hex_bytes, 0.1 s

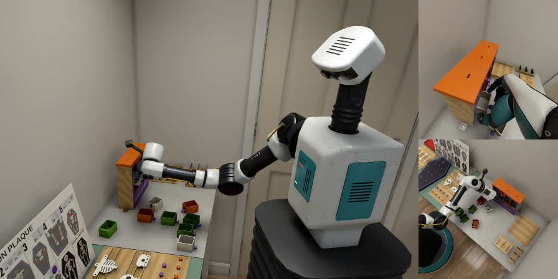R -268 675 1156, -43 90 6, 14 0 99, 34, tips 15 12 124, 15 81 125, 6 43 70, -10 41 60, -22 40 55. Base. Camera 831, 2 39 92, 100 -5 0

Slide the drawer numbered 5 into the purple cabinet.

79E80B7FC800800800A4C800800800800800800800800800801810817800800800800800800
